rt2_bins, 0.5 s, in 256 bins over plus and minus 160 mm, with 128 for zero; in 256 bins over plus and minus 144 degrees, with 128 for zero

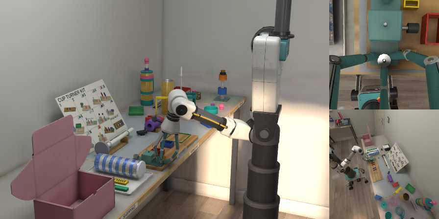R 452 -102 38, 25 -2 -97, -54 -83 -12, 23, tips 0 -18 199, 16 9 199, -15 9 198. Base. Camera -169 1740 869, 30 -91 -30, -95 -32 0

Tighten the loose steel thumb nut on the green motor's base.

0 129 129 130 118 134 173 214 128 126 128 130 129 128 125 129 128 128 128 128
